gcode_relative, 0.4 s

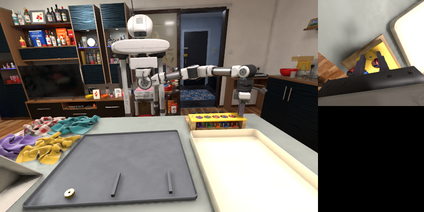R 707 455 99, 0 0 -100, 81 -59 0, 33. Base. Camera 1324 -145 411, -92 21 -33, 23 97 -4

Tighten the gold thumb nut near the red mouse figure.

G91 G1 X-0.1 Y0.7 Z-0.2 A0.3 B0.3 C43.8 S0.0
